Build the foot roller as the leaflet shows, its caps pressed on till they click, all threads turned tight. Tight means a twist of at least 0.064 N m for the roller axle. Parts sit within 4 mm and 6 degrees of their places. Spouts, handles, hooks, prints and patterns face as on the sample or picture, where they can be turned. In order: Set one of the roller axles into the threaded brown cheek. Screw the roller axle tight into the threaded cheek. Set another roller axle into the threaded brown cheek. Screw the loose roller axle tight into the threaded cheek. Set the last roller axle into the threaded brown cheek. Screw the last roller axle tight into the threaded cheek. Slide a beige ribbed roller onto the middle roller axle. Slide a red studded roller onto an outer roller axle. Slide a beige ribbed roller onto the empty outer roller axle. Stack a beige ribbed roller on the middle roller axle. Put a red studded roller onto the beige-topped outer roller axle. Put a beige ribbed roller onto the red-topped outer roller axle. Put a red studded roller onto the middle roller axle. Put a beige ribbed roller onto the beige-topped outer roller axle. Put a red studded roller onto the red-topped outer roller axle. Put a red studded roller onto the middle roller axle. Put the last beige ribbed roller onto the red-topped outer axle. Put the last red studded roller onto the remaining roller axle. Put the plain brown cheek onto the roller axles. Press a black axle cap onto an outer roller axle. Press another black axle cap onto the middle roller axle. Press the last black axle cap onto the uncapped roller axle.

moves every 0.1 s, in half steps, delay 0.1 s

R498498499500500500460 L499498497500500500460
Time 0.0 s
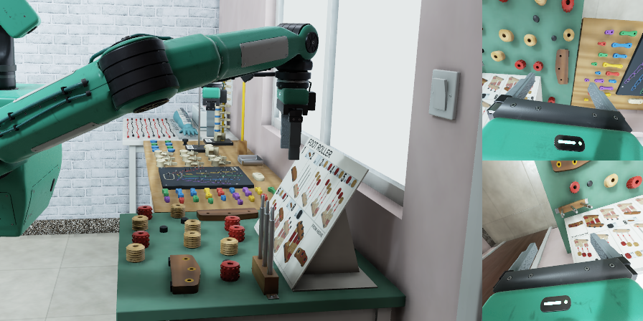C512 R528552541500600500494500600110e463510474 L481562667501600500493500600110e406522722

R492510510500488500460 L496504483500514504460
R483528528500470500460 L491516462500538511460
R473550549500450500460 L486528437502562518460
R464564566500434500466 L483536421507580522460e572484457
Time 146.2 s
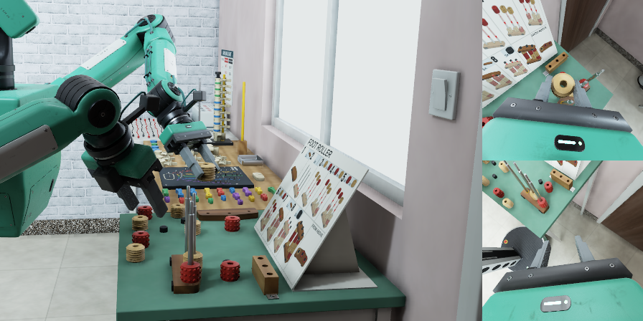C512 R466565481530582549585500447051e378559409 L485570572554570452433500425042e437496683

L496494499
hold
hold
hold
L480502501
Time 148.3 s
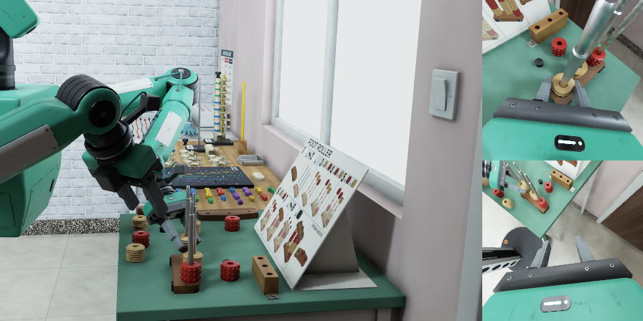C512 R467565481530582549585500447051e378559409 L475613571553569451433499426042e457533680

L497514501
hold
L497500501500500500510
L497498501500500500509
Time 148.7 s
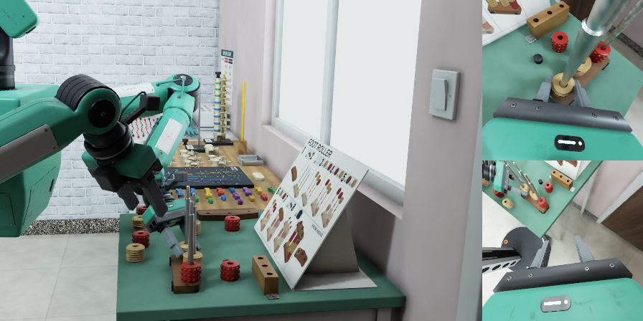C512 R467565481531582549585500447051e378559409 L475618571553569451433500426042e458537680

hold
hold
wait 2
L486482514
L472464528
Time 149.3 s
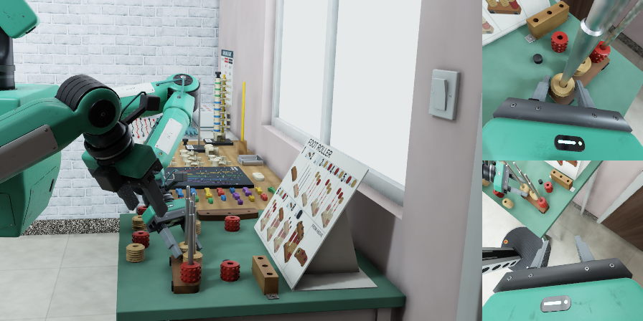C512 R467565481530582549585500447051e378559409 L475618571553569451433500426051e458537680

L463452546
L464454561
L479468584
L492486600500500500517
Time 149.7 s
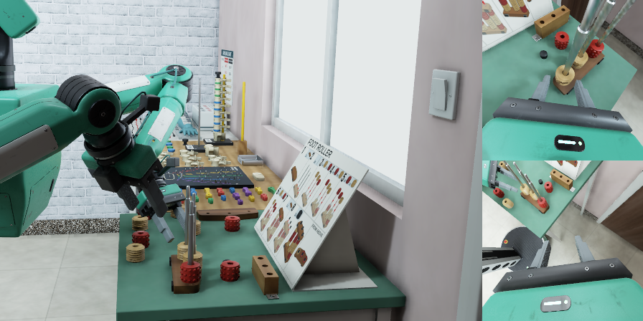C512 R467565481530582549585500447051e378559409 L469609580553569451433500426051e451530689

L502500612e390518619
L505506615e373550620
L506510618502498501500e362558614
L508508614e360556592
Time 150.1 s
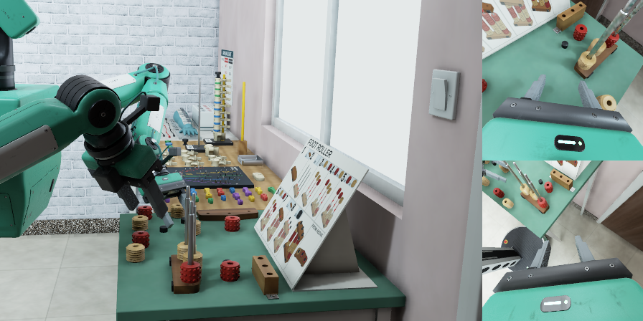C512 R467565481530582549585500447051e378559409 L469608602554569451433500426068e428533713

L509508611e361554571
L508510604500498500500e370548555
L505506577e405530535
L503502548
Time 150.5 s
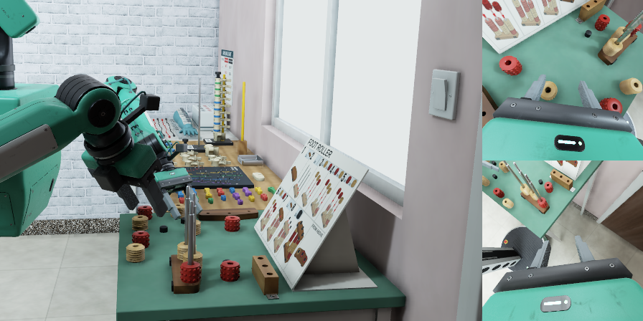C512 R466565481531582549585500447051e378558409 L471610625554569452434500425068e399544729

R498500499 L502500522
hold
hold
hold
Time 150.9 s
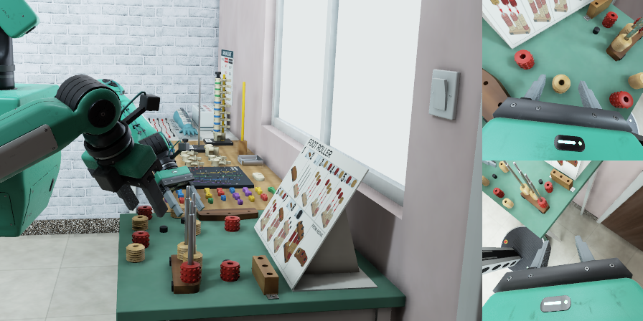C512 R466565481530582549585500447051e378559409 L471611631554569452434500425068e391546731

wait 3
L498498499
hold
hold
L498500499
hold
L498502499
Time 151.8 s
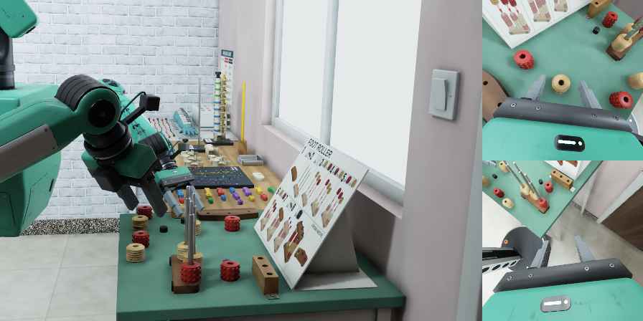C512 R466565481531582549585500447051e378559409 L471611631554569453434500425068e392546731

L503516497
L507532492
L511544489
L510546491
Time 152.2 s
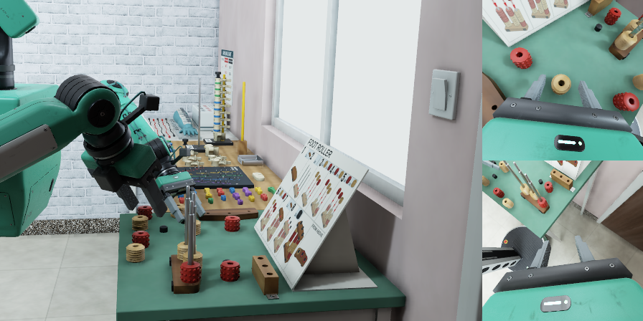C512 R466565481531582549585500447051e378559409 L473616630554569453434500425068e395547731

L505536493
L501520496
L501506498
hold
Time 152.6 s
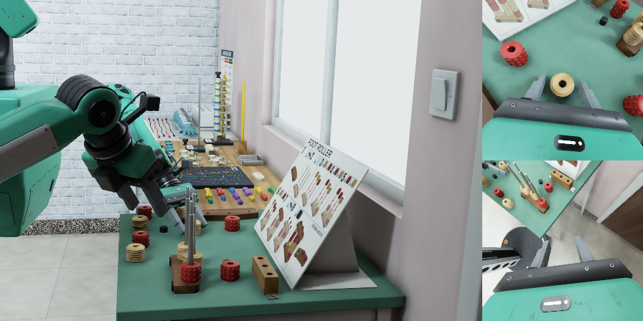C512 R466565481530582549585500447051e378559409 L474622628554569452434500425068e400550729

hold
L497500501500500500460
L497500501500500500460
L497498501500500500460
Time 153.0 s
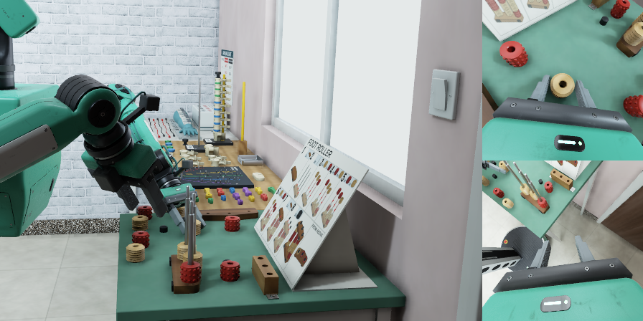C512 R466565481531582549585500447051e378559409 L474622628554569453434500425043e400550729

L497498501500500500490
L498498499500500500490
L500498500500500500490
hold
hold
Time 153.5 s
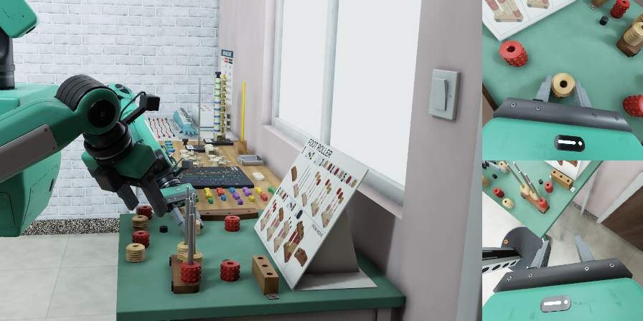C512 R466565481531582549585500447051e378559409 L474622628554570453434500425041e400550729

hold
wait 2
L498482499500498500500
L500464496500496500500
L509446478500490500500
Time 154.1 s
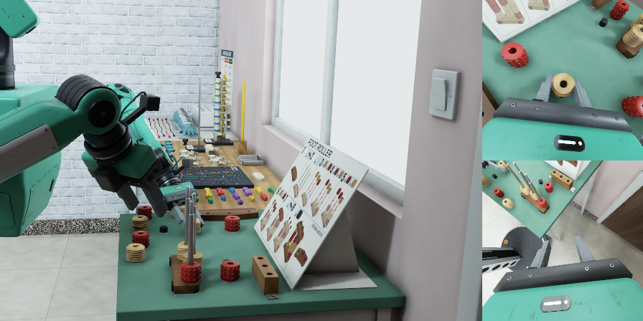C512 R466565481530582549585500447051e378559409 L474620628554570453435500424041e400549729

L518438460500484500500
L527432442501478498500
L530432432501474498500
L532432429500472500500e612462438
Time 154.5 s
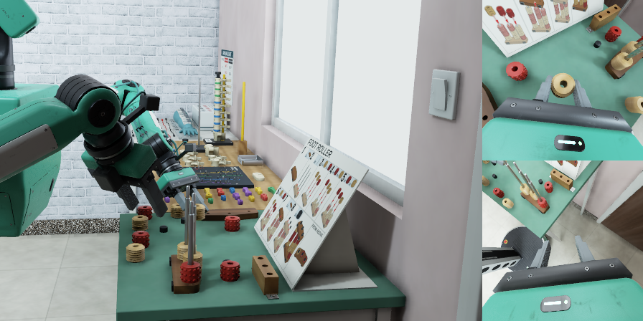C512 R466565481531582549585500447051e378559409 L478609621559570459443500418041e409546726

L531432430500472500500e609454428
L524432432501474498500e599450420
L512432430501474498500e594450412
L499434429501472498500
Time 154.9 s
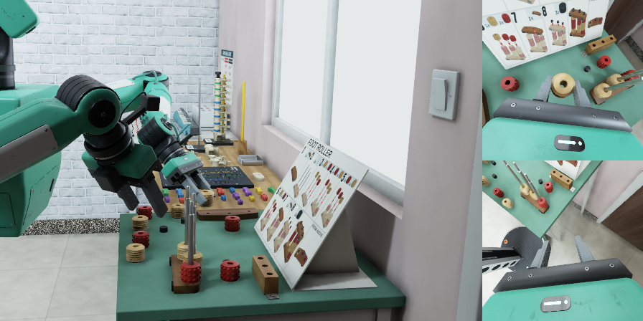C512 R466565481530582549585500447051e378559409 L484594604566570473462500407041e431537711

L486434430500472500500
L478434429498474499500
L475432431498474499500
L478436434500474500500
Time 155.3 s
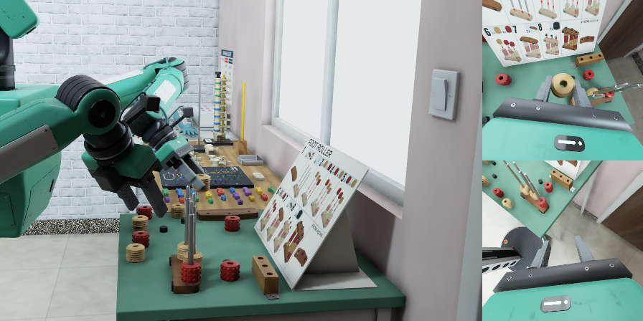C512 R466565481530582549585500447051e378559409 L481580589570570486481500402041e448525691

L479440438500476500500
L483456455501482498500
L488472474501490498500
L495486490500496500500
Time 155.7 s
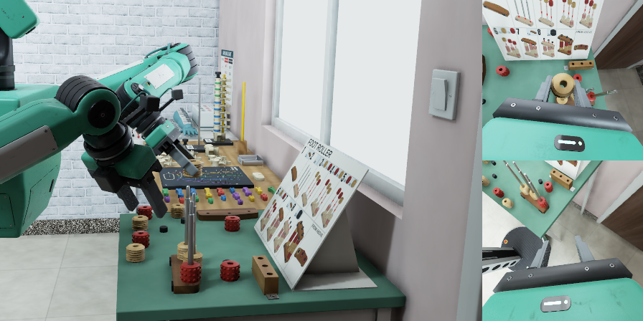C512 R466565481530582549585500447051e378559409 L478570578572569498496501400041e456515670

hold
hold
hold
hold
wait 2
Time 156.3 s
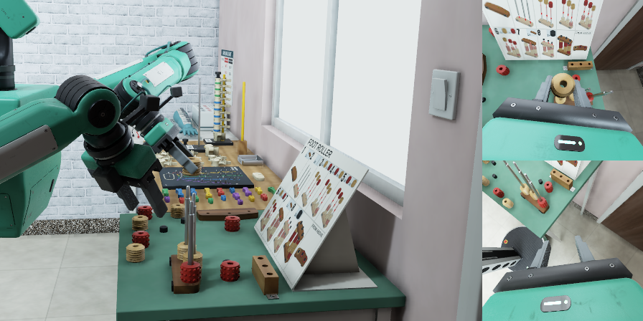C512 R466565481531582549585500447051e378559409 L478569577572570498497501400041e456513667

L496498505
hold
L499498504
hold
hold
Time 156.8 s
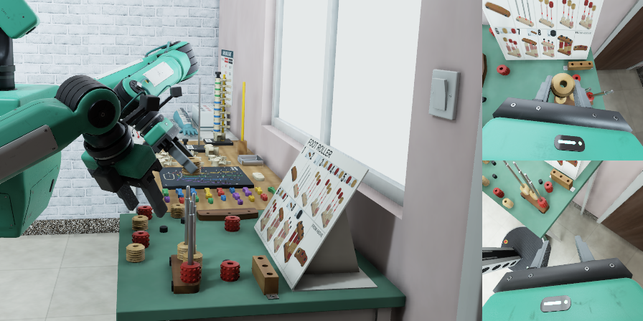C512 R466565481531582549585500447051e378559409 L477569577572570498497501400041e456513668

L502502479
L504504456
L508506435
L511506427
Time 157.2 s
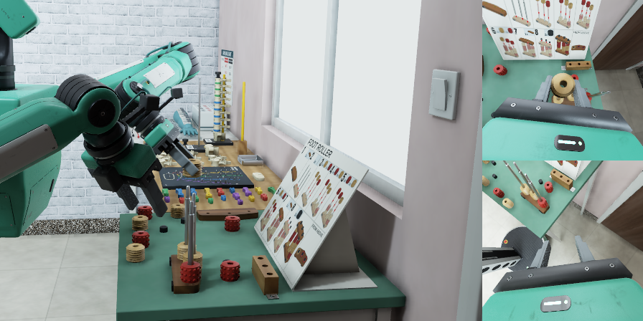C512 R466565481531582549585500447051e378559409 L478569573572570498497501400041e458514663

L507510436e516500431
L504514455
L501518475
L499526491
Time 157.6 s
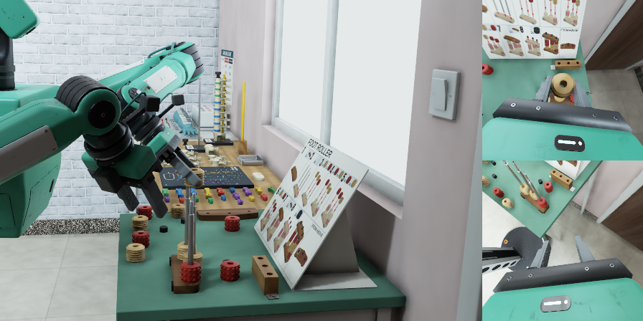C512 R466565481530582549585500447051e378559409 L480572559572570499497501400041e461514649

L498540499
L497554501
L497574501
L497588501
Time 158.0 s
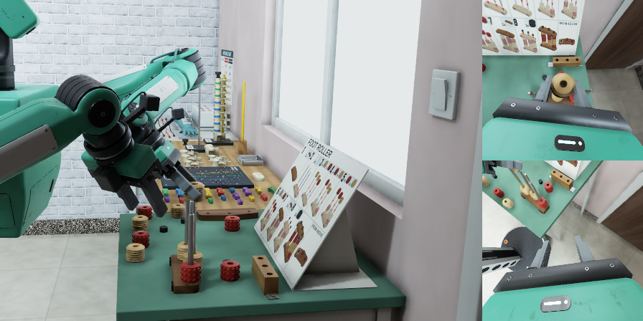C512 R466565481530582549585500447051e378559409 L481580558572570498497500400041e464518646

L499596504
L497596501
L497582501
L497562501
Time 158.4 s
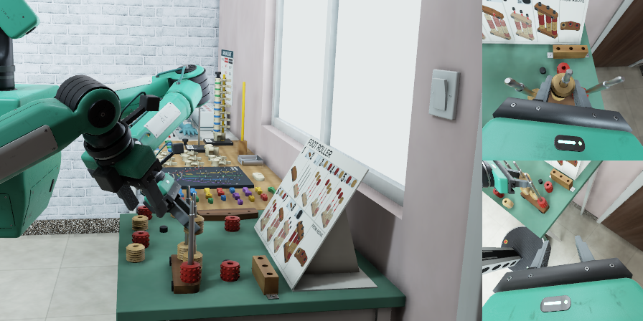C512 R466565481531582549585500447051e378559409 L481600558572570498497500400041e467530643

L497534501
L499514502
hold
L499500502500500500510
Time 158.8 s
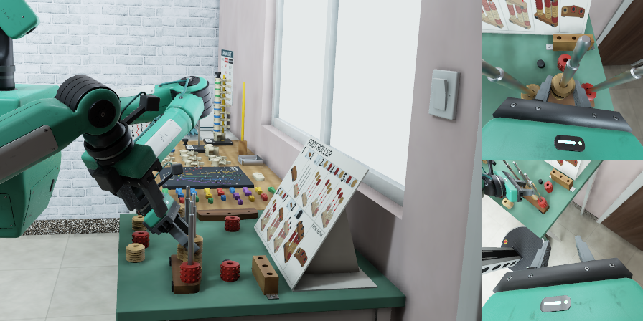C512 R466565481530582549585500447051e378559409 L481609558572570498497500400041e469536641

L499498502500500500508
hold
hold
hold
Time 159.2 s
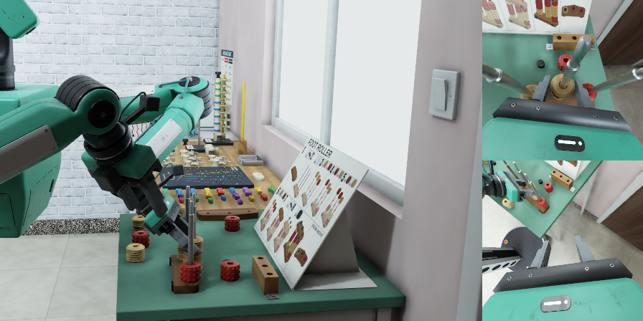C512 R466565481530582549585500447051e378559409 L481609558572570498497501400049e469536641

hold
L497474501
L497446501
L497420501
L497408503
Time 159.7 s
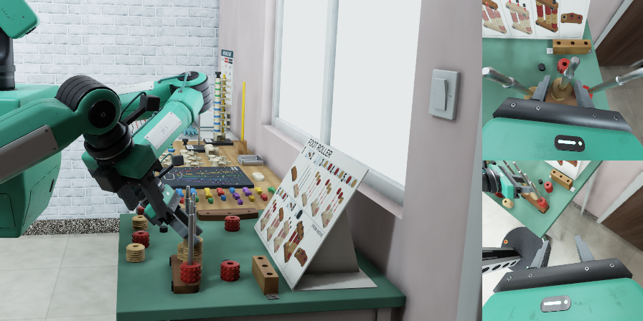C512 R467565481530582549585500447051e378559409 L481604558572570498497501400049e468533642

L499400502
L501400503
L500406511
L503418525e478452536
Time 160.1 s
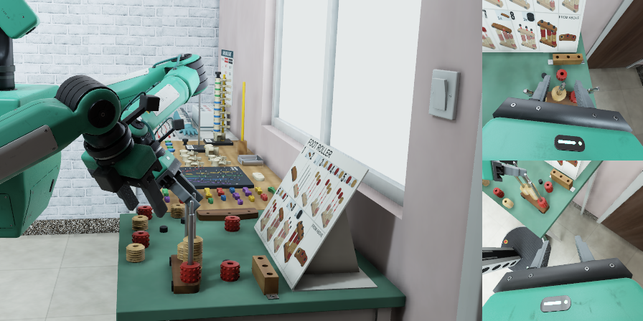C512 R466565481530582549585500447051e378559409 L481582558572570498497500400049e465521646

L510444553498502499500
L514474580498504499518
L515504596500506500500
L517522601500506500500
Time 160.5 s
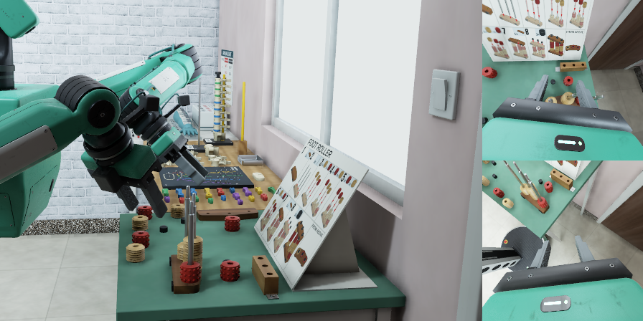C512 R466565481530582549585500447051e378559409 L483572570572570496495500400067e460515660

L516540598500506500500
L515550596500506500500
L515554596
L515554596500504500500
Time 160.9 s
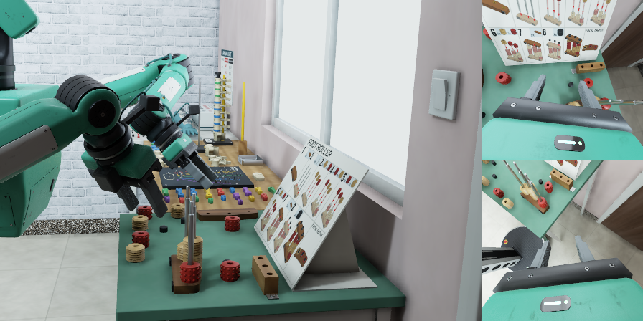C512 R466565481531582549585500447051e378559409 L487581591571570493491500400067e452522683

L516554594500506500500e440544595
L516554594500506500500e433544590
L515554596500504500500e427544585
L515556596500506500500e420544581
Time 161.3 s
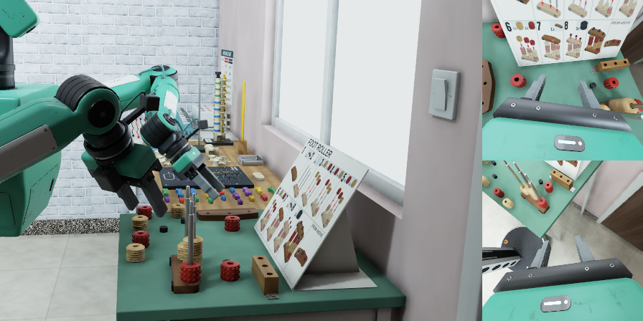C512 R466565481531582549585500447051e378559409 L490591608571570491487500401067e440532703

L515554596501506498500e420540570
L515554596501504498500
L516552592500504500500
L515548585500504500500
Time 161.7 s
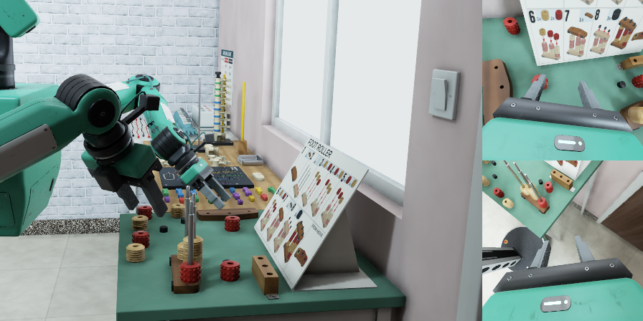C512 R466565481531582549585500447051e378558409 L494604630571569488483500401067e423541718

L510534564500504500500
L505522538
L502508516
hold
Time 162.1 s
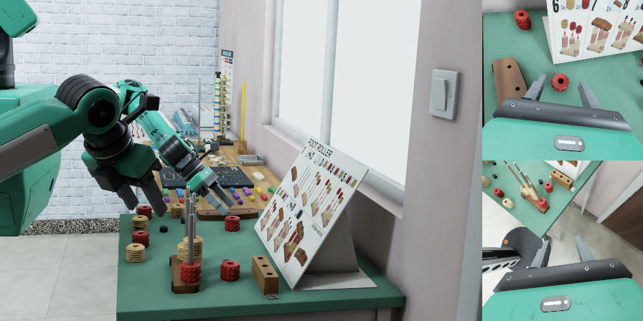C512 R466565481531582549585500447051e378558409 L497611641571569486481500402067e411545725

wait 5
L498498499
hold
hold
hold
L507514498
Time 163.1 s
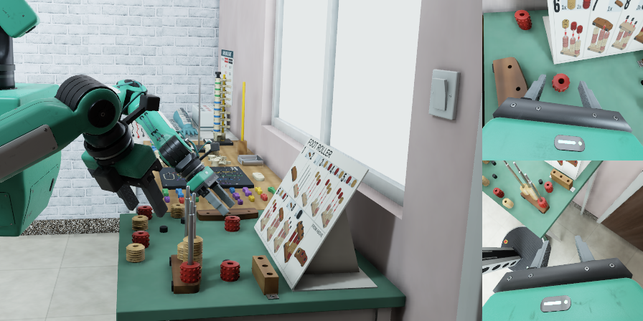C512 R466565481530582549585500447051e378558409 L497611641571569486481500402067e411545725

L514532497
L519544496500502500500
L516544498
L511534500
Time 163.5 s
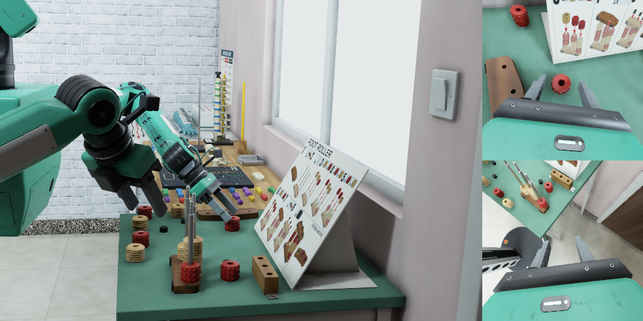C512 R466565481531582549585500447051e378558409 L500617641571569486480500402067e415548723

L504520500
L502508501
hold
L498498499
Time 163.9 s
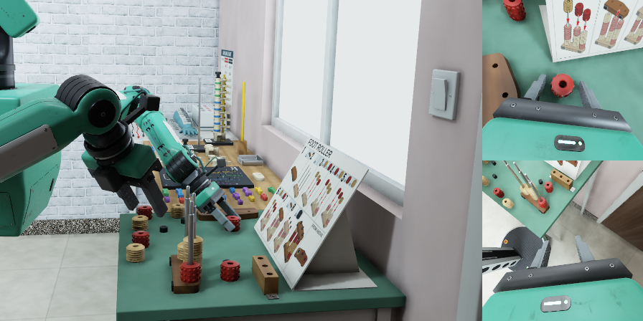C512 R466565481531582549585500447051e378558409 L501622640571569486480500402067e417550722

L498498499500500500460
L498498499500500500460
L497498501500500500460
L497498501500500500490
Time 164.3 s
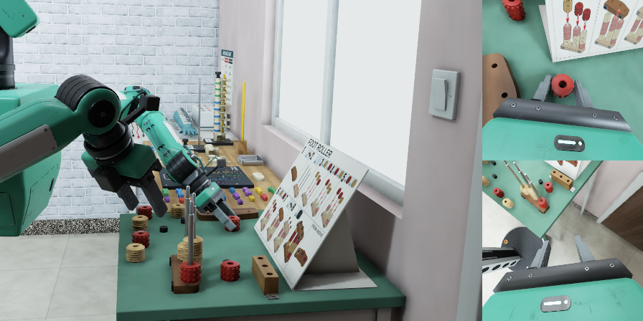C512 R466565481531582549585500447051e378558409 L502622640571569486480500402042e417550722

L497498501500500500490
L499498502500500500490
hold
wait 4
L493480495
